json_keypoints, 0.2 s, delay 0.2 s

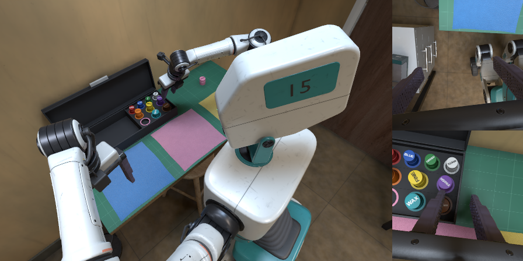R 577 -193 895, 41 -8 -91, -19 -98 0, 46. L 305 318 1067, 0 0 -100, 0 -100 0, 128. Base. Camera -20 366 1646, 38 -48 -79, -80 -60 -2
{"right": {"points": [526.9, -183.8, 1003.4, 582.7, -160.5, 894.6, 570.4, -225.7, 894.5]}, "left": {"points": [305.0, 318.0, 1187.1, 305.0, 243.8, 1067.2, 304.9, 391.8, 1067.0]}, "base": [0.0, 0.0, 0.000]}

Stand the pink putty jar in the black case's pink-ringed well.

{"right": {"points": [523.1, -268.5, 1003.3, 578.6, -245.5, 894.3, 566.2, -310.7, 894.4]}, "left": {"points": [304.8, 317.9, 1187.1, 304.9, 243.8, 1067.2, 304.8, 391.8, 1067.1]}, "base": [-0.2, 0.0, 0.000]}
